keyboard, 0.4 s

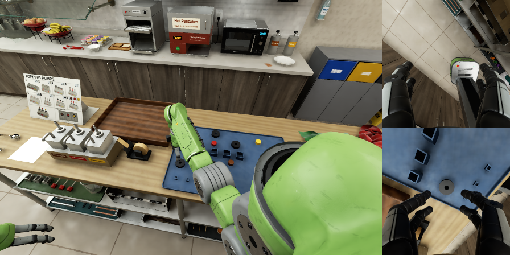R -61 688 512, 0 100 0, 34 0 -94, 58, tips 19 -37 146, 18 37 146, -18 36 146, -18 -37 146. L -510 614 93, 0 100 0, 82 0 57, 126, tips 18 74 147, 18 -74 147, -18 -74 147, -18 74 147. Base. Head -35 45. Camera 803, 0 71 71, 100 0 0

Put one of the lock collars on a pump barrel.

R> f16
